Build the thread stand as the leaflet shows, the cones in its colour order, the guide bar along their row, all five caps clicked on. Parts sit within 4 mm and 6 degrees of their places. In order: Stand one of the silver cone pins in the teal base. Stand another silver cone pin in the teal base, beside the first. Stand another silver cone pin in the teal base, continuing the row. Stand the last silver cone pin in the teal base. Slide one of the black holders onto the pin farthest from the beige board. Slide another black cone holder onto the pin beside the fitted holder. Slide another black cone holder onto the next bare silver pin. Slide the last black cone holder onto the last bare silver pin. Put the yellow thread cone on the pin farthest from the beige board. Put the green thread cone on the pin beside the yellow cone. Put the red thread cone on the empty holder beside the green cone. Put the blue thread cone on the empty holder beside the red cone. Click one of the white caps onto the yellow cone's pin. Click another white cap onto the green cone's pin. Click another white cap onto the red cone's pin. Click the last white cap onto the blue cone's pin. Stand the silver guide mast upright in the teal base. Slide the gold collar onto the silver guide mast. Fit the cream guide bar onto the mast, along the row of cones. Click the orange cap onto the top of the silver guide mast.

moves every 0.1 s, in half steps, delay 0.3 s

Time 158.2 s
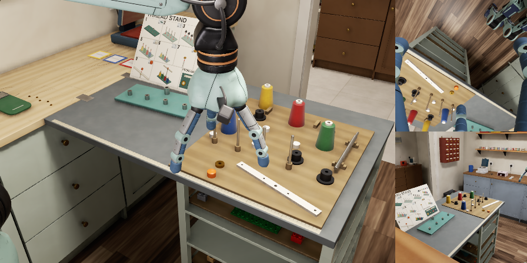C531 R510590387500600500409500542142t500418647i571541647m429541647e424520382

hold
R500494500
R500482500e500482500
R500466502e500462498
R501452504e500452498
R501444502500500500500e500452498
R500448500e500452498
R500458500e500452498
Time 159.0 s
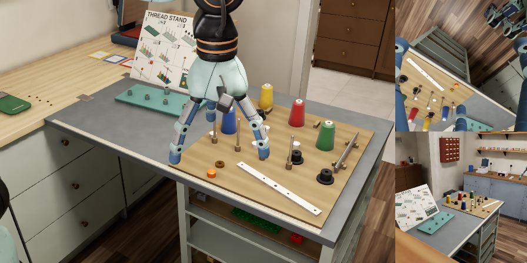C531 R510584388500600501409499542142t500418647i571541647m429541647e424516382

R501462502e500452498
R501464502e501452496
R500470500500500500500e501452496
R499484498e501460496
R499498498
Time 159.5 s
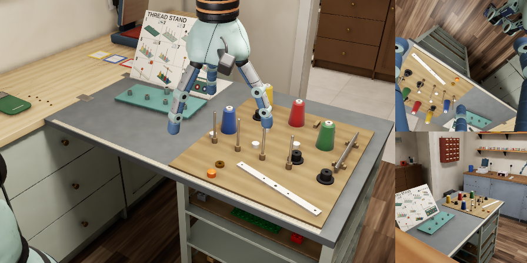C531 R510570388500600501409500542142t500418647i571541647m429541647e424503382

hold
hold
R499494496500500500500
hold
R503500505 B503500499
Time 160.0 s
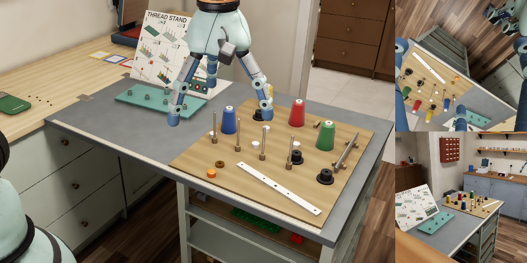C531 R510568388500600501409499542142t500418647i571541647m429541647e424495381

B511500496
B523501492
B535501488
B546501484
B554500481
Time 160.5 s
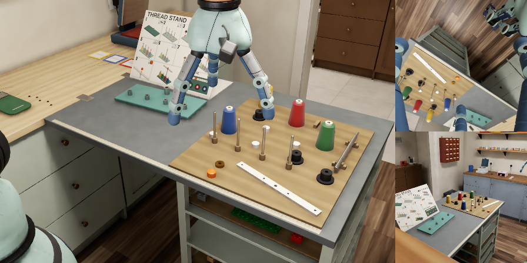C531 R511568388500600501410499543142t500418647i571541647m429541647e425495383

B560500479
B563501478
B563501478
B560500479
B554500481
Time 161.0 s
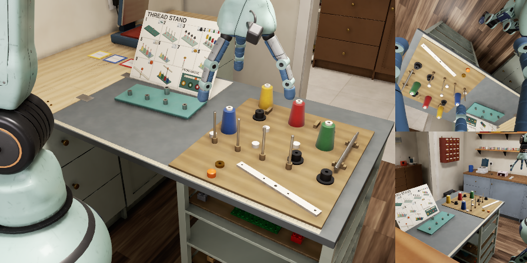C531 R524568407500600501413499549142t500418647i571541647m429541647e436495405

B545501484
B536501487
B525500491
B513500495
hold
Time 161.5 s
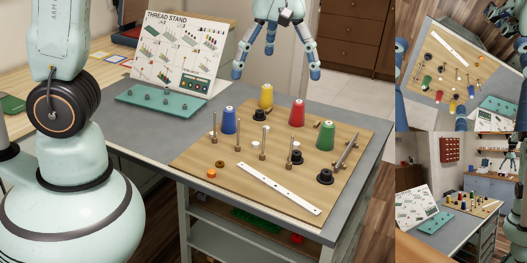C531 R539568427499600500416499555142t500418647i571541647m429541647e452495431

hold
hold
hold
hold
hold
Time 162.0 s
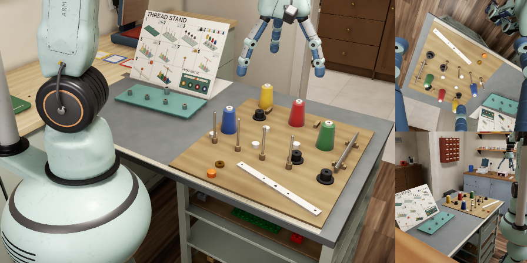C531 R541568429500600501417499556142t500418647i571541647m429541647e456495437

hold
hold
hold
R500502502t500501500i499500500m501500500
R498506510t500512500i490494500m510494500
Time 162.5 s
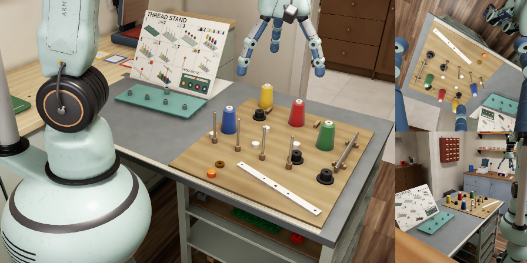C531 R541568429500600501417499556142t500418647i571541647m429541647e456495437

R493510519
R489518528t500510499i491495499m509495499
R487524538t500507499i491495499m509495499
R485528546t500506500i490495500m510495500
R484532552500502500500t500505500i490494500m510494500
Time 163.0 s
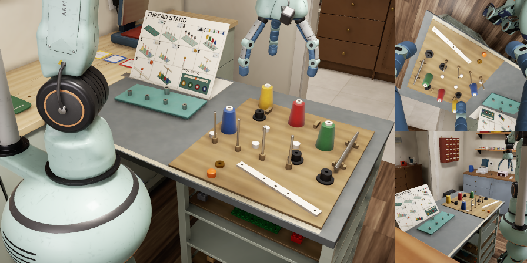C531 R540569432500600500417499556125t500429647i561535647m439535647e455495437

R484534552t500506500i489494500m511494500
R482536551t500507500i490494500m510494500
R482536551t500508500i490494500m510494500
R484536552502502499500t500509500i490494500m510494500
R483536554t500509500i490494500m510494500
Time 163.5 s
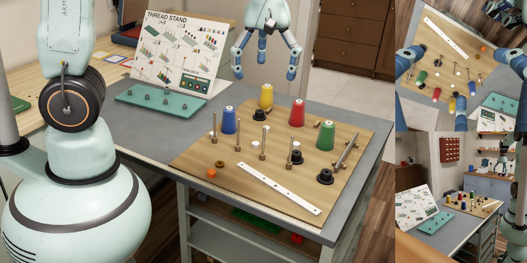C531 R536578445500600500418500557097t500439646i547527647m453527647e452495439

R482536551500502500500t500509500i490494500m510494500
R482538549500502500500t500511500i490494500m510494500
R484538552502502500500t500512500i490494500m510494500
R484538550502502500500t500512500i489494500m511494500
R484538550t500512500i494497500m506497500
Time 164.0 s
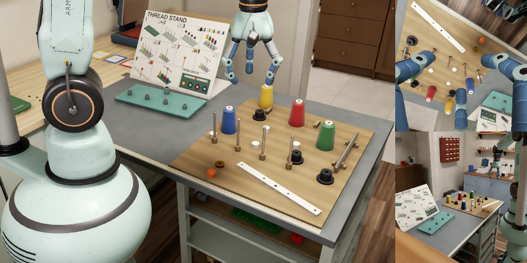C531 R531588460500600500419500558065t500453647i532519647m468519647e452495440

R482538549500502500500t500512500i495497500m505497500
R484540550t500512500i497498500m503498500
R484540550502502499500t500502499i495497498m505497498
R482540549t500504500i499499500m501499500
R482540549502502500500t500503499i496498499m504498499
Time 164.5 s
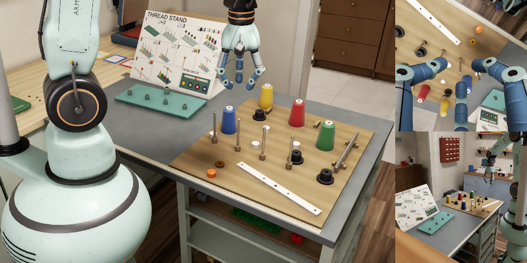C531 R526599473500600499420500560035t500472647i521512647m479512647e455496444

R484540550502504500500t500507498i493496497m507496497
R484540550t500501500i499499500m501499500
R485540548i503502501m497502501
R483542547500502500500
R483542547
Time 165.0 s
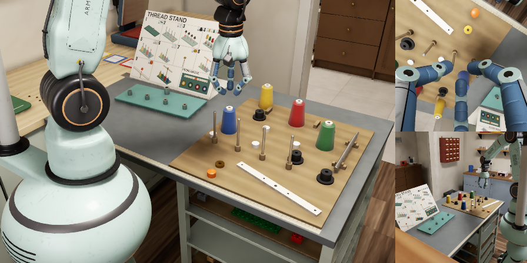C531 R522611487500600500421500562020t500480645i514508645m486508645e461498449

R485542548
R485542546502502500500
R485544544
R485544544
R487542538
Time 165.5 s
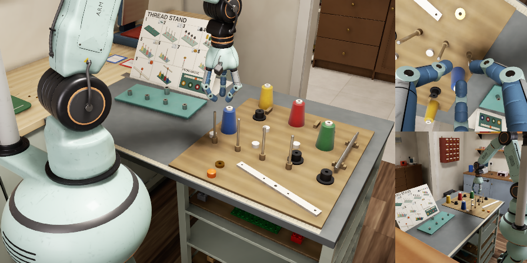C531 R517622500500600499422500563027t500478646i518511646m482511646e466502458

R489538530
R493530519
R497522512
R499512506
hold
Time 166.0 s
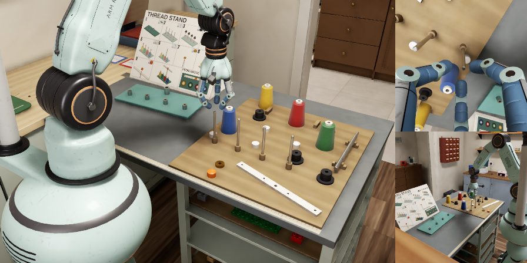C531 R514634511500600499422500563027t500478646i518511646m482511646e472508468

hold
R499520506t500504500i497498500m503498500
R499538512
R500538510t500504500i496498500m504498500
R499528504t500504500i496498500m504498500
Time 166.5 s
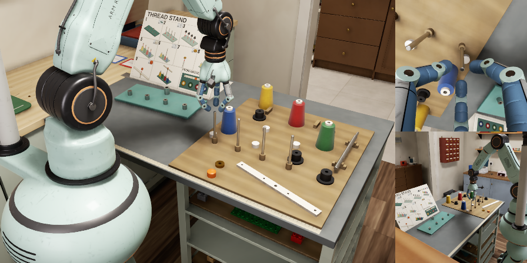C531 R513636512500600500422500563027t500478646i518511646m482511646e473509470

Rt500504500i496498500m504498500
R500504498t500504500i496498500m504498500
Rt500504500i496497500m504497500
Rt500504500i496497500m504497500
Rt500504500i496497500m504497500
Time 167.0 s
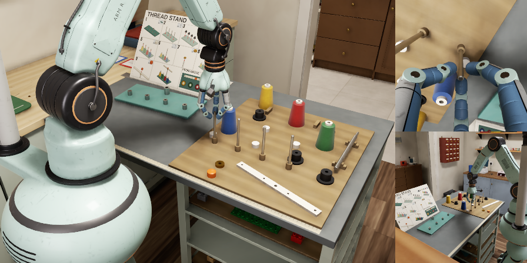C531 R513644513500600500422500563014t500485646i513508646m487508646e476513475

Rt500504500i496498500m504498500
Rt500501500i498499499m502499499
Rt500504497i493496495m507496495
Rt500508495i489493492m511493492
Rt500509495i488493492m512493492
R500496500i489494493m511494493
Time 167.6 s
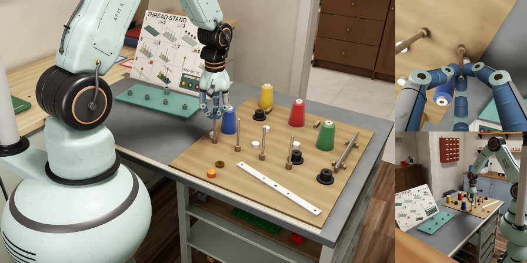C531 R513644513500600500422500563005t500489647i509505647m491505647e476513475

R500472500
R497448505500502500500
R477446525m511494494
R454460549500500500500
R436474571
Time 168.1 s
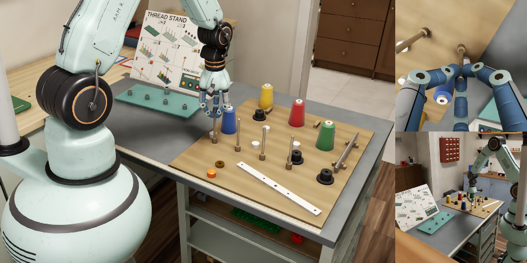C531 R513642513500600500422500563003t500490646i508504646m492504646e475512474

R424484585
R420492588
R419492590
R419494590
R419496590
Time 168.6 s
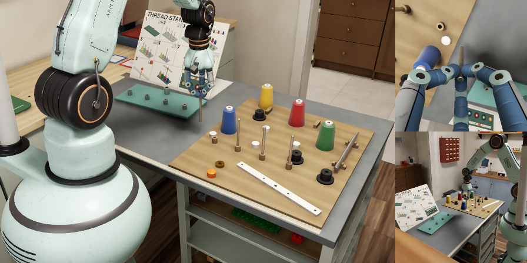C531 R500632528500600500423501564003t500490646i508504646m492504646e466509475

R420498588
R420498588502498500500
R421500588
R421502588
R420502588501500502500
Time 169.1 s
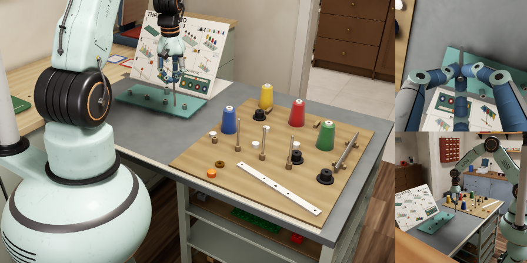C531 R477630553501600499423501564003t500490646i508504646m492504646e457514487

R419504590
R419506590
R420508588
R421510588
R425514583
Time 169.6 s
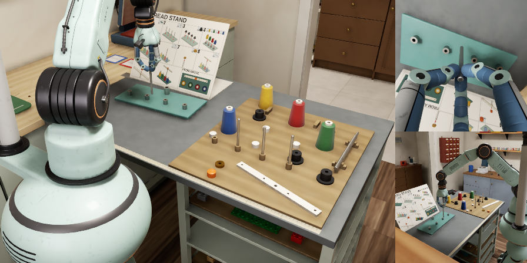C531 R455630577500600499422501563003t500490646i508504646m492504646e448526502

R439518566504500501500
R458520548
R480514524i490494494
hold
hold
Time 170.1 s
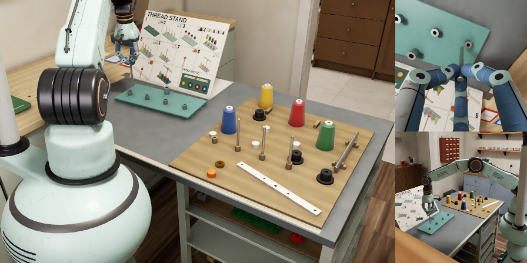C531 R434633599500600500422500563003t500490646i508504646m492504646e437546516

hold
hold
R501502496
R500502492
R498502491500500498500
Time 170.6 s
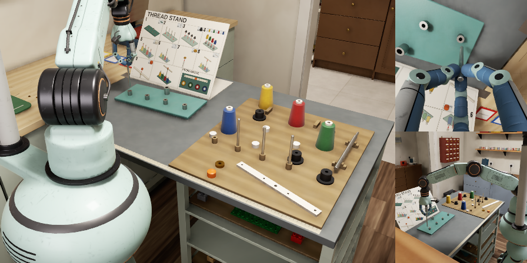C531 R432635602500600501422499563003t500490646i508504646m492504646e436551518

R498504491
R498506491
R500504490500500498500
R500502490t500509495i490495494m510493493
R498504491
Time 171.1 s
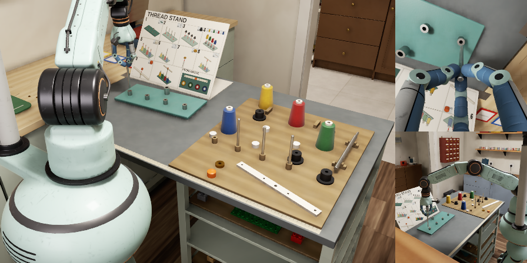C531 R431636601501600501422500563003t500490646i508504646m492504646e435548517

R499506496
R500506498
R500506500
R500506500
R500508500
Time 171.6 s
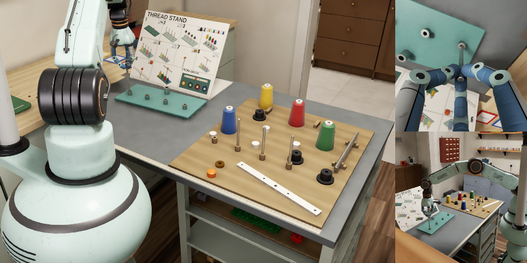C531 R431637599502600501422500563003t500490646i508504646m492504646e435546516

R500510500
R500500500
hold
hold
hold
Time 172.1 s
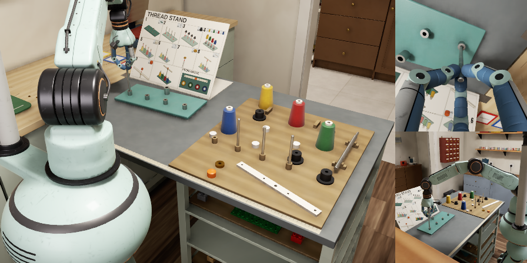C531 R431638599502600501422500563003t500490645i508505645m492504645e435546516

hold
R500500500
R500498500
R500492500
R501486504
R503484515
R504490517
hold
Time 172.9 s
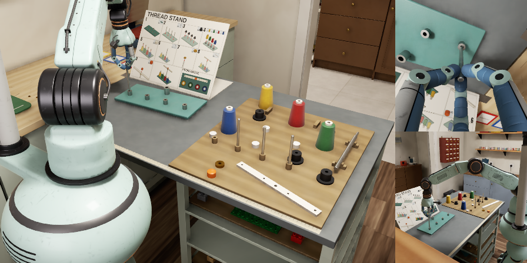C531 R431637599502600501422501563003t500490645i508505646m492504646e435546516

R500498502
R500498500
hold
R500502500
R499504496
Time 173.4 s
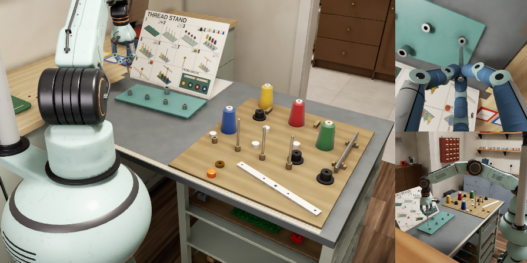C531 R432635601502600501422501563003t500490645i508505646m492504646e435548517

R498504491
R498504491
R498506491500500502500
R498508491498500501500
R499506494
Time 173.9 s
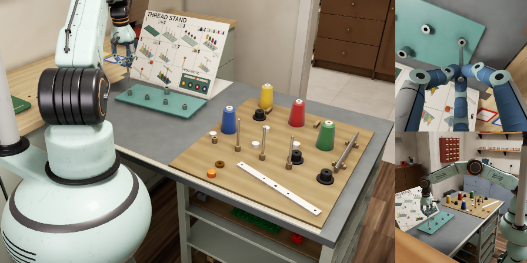C531 R431636600502600501422501563003t500490645i508505646m492504646e435547517

hold
Ri491494495m511494494
R500502500
R500506500
R500508500
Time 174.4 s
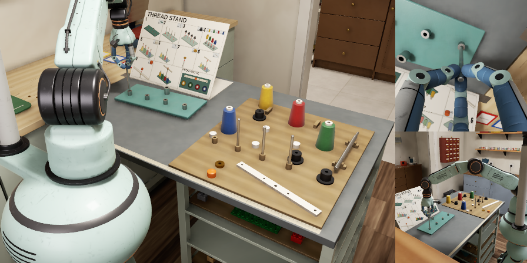C531 R431637598501600500422501563003t500490645i508505646m492504646e435546516

R500508500
R500508498
R500500500
hold
hold
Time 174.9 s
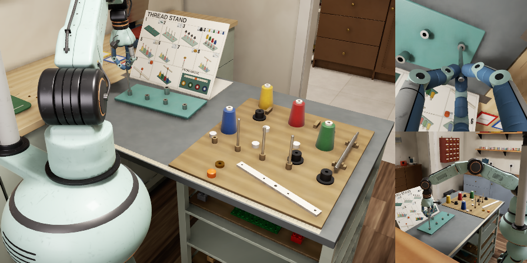C531 R431638598501600501422500563003t500491645i508505646m492505646e435547517

hold
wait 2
R500494500
R500488500
R502486511
R504488519
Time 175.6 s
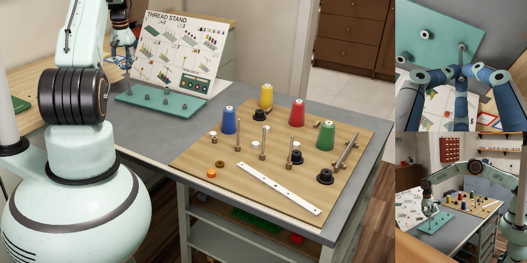C531 R431638598501600500422501563003t500491645i508505646m492505646e435547516

R503494515
hold
hold
Ri489494494m510492494
hold
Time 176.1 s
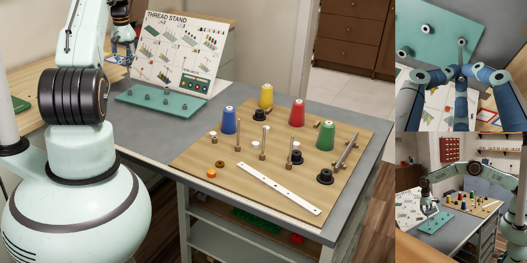C531 R432635601501600500422501563003t500491645i508505646m492505646e435549518

R501502496501500502500
R500504492
R500504490501500502500
R498506491
R498506491500500502500
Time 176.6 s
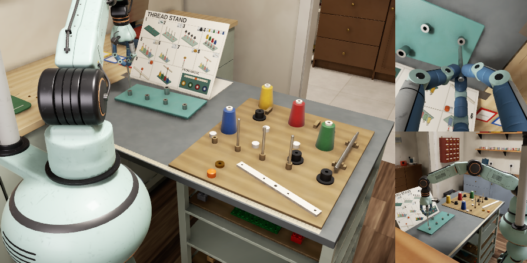C531 R431635601500600501422500563003t500490645i508505646m492504646e436548517

R498504491501500502500
R501502494
R500500498
R500504500
R500506500
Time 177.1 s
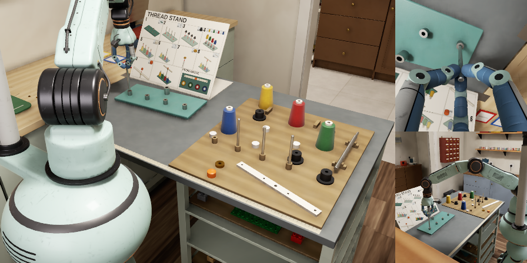C531 R431637598498600502422498563003t500490645i508505646m491504646e436545516

R500506500
R500506500t500508496i490494494m511493493
R498508500
R500500500
hold
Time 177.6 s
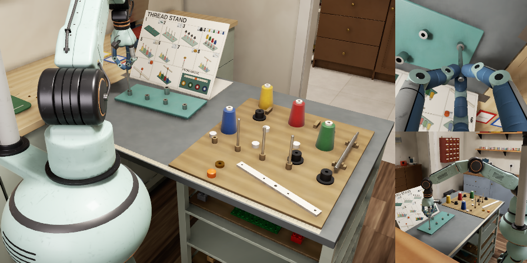C531 R431638598498600502422497563003t500490645i508505646m491504646e436545516

hold
hold
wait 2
R498492500
R500486502
R502486511
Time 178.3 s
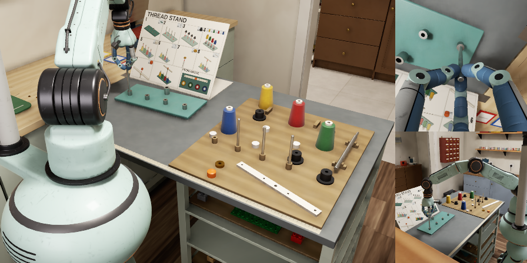C531 R431638598498600502422497563003t500490646i508504646m492504646e436545516

R504490519
R503494515
hold
hold
hold
